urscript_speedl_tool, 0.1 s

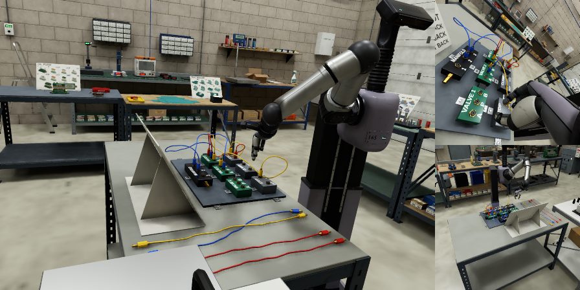R 157 333 1016, -12 99 1, 3 0 100, 11, tips 13 23 104, 13 56 105, 5 36 63, -8 34 55. Base. Camera 503, 2 29 96, 100 -8 0

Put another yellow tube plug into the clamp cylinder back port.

speedl(in_tool([-0.171, -0.129, 0.007, -0.05, -0.91, -0.42]), a=5)
rq_move(221)
set_thumb([0.000, 0.000, 0.000])
set_index([0.000, 0.000, 0.000])
set_middle([0.000, 0.000, 0.000])
set_ring([0.000, 0.000, 0.000])
set_base([0.000, 0.000, 0.00])
